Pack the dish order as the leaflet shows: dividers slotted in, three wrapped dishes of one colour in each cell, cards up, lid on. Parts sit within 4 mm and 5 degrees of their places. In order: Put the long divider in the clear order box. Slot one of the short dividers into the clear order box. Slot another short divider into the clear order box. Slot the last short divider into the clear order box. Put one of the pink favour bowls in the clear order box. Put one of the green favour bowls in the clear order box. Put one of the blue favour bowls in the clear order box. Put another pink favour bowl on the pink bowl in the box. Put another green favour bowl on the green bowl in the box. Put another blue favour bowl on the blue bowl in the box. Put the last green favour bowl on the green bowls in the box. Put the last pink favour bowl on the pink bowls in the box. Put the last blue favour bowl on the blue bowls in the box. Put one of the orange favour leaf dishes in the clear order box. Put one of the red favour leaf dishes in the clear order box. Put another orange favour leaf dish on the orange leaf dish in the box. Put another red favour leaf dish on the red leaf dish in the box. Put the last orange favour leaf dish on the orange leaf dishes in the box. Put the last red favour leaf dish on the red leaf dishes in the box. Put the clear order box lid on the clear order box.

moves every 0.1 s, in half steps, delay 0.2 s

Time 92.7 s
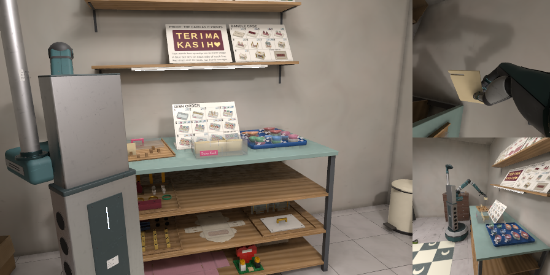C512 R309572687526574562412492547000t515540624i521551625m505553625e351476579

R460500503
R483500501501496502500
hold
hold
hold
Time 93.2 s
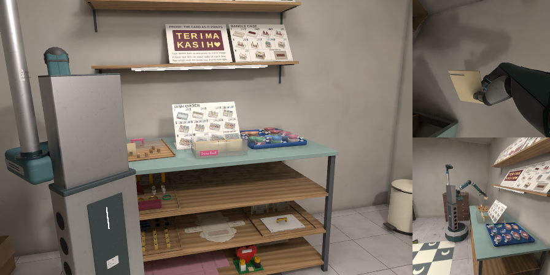C512 R293572688521575563409492540000t515540624i521551625m505553625e345481581

hold
B497500503
B491500508
B485500514
B481500518
R508500501 B476500523
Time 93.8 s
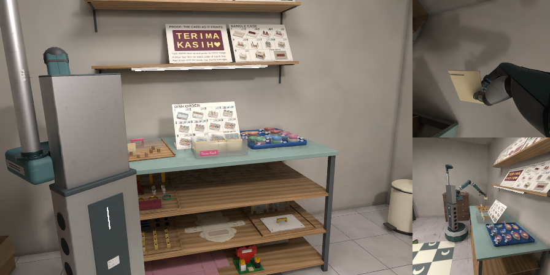C512 R291573686520575564408492539000t515540624i521551625m505553625e345480579

R506502501 B470499528
B465499533
B460499537
B456499541
R507500502 B452498547
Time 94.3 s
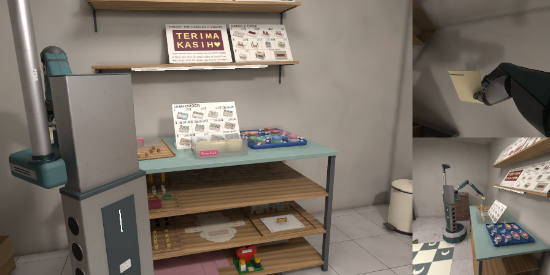C512 R286573670514575565405491531000t515540624i521551625m505553625e350481566

B447498552
B444497554
R508500501 B440497558
B437497561
B435496563
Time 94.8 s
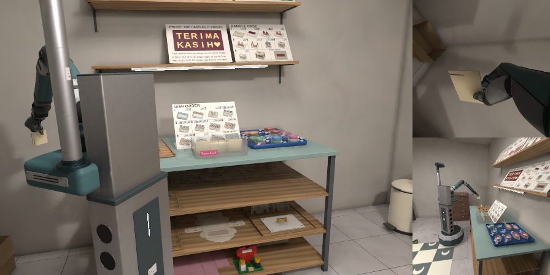C512 R282572635503575567401491514000t515540624i521551625m505553625e362481543

B432496567
B429496568
B428496569
R505500504 B426495572
B425494574
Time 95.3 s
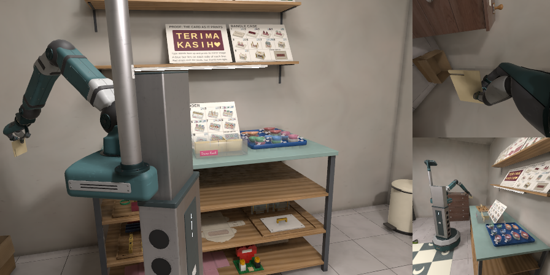C512 R284573587487575565401491491000t515540624i521551625m505553625e385480516

B424495571
B424495570
B426495571
B424495571
B426495568
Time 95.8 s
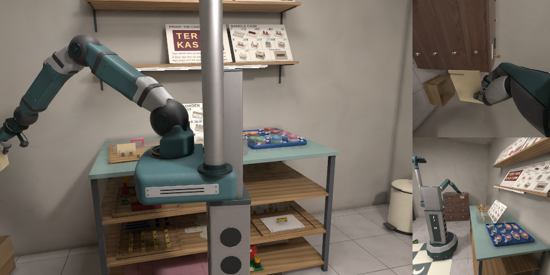C512 R304571527468574559408491462000t515540624i521551625m505553625e416483493

B428495570
B430495567
B431496565
B434496563
B438496563
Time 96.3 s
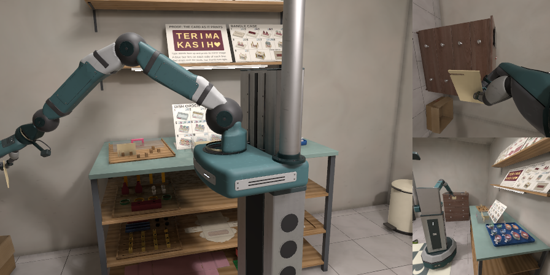C512 R335572486454575548422491439000t515540624i521551625m505553625e452483480

B441496560
B445496554
R498504501 B448497550
B452497545
B456497541
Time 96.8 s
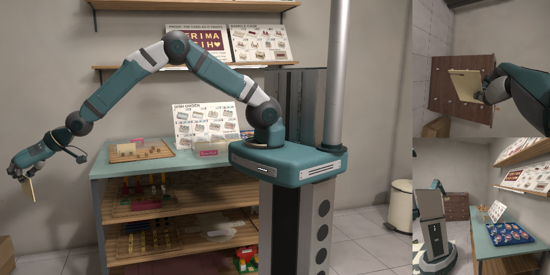C512 R370572455444575536437491422000t515540624i521551625m505553625e485483476

B461498537
B466498531
B470498527
R499504496 B475498522
B480499515
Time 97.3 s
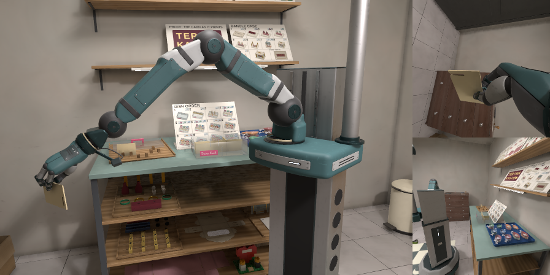C512 R397572440439575527450491414000t515540624i521551625m505553625e508483478

R498504497 B486499510
B492499506
B497499503
B496499498
B491499492
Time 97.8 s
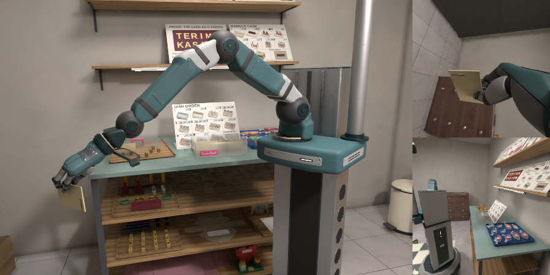C512 R408572437438575524455491411000t515540624i521551625m505553625e517483480

B484499483
B477500472
R499500508 B470500461
B463501452
B458502445
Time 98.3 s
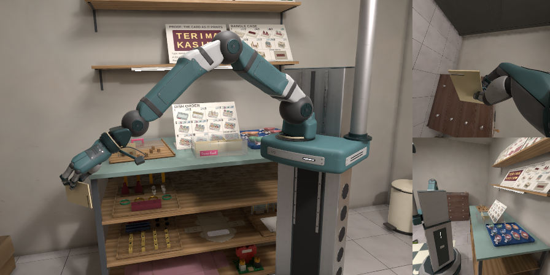C512 R411572446439575526453491412000t515540624i521551625m505553625e521483487

R502502499 B453503439
B447504434
B442504430
R503500500500500500500 B438505426
R502500499 B434506423
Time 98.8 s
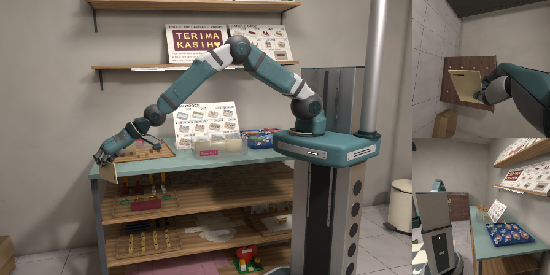C512 R416573489444575535439491421000t515540624i521551625m505553625e533483516

B431506421
B429507421
B427507420
B426507421
B426507421
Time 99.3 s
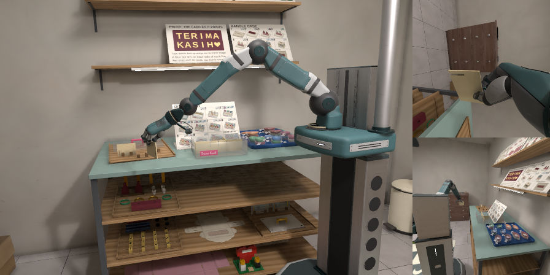C512 R445573572456575549419491442000t515540624i521551625m505553625e564481553

B427507421
B427507424
B429506428
B431506429
B435506430
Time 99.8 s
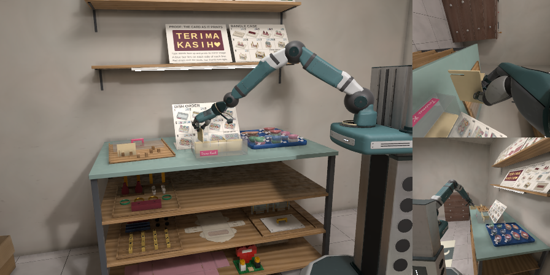C512 R499572634473575561405491469000t515540624i521551625m505553625e607481584

B438505436
B442505441
R489500473 B447504445
B452504452
R491502489 B458503459
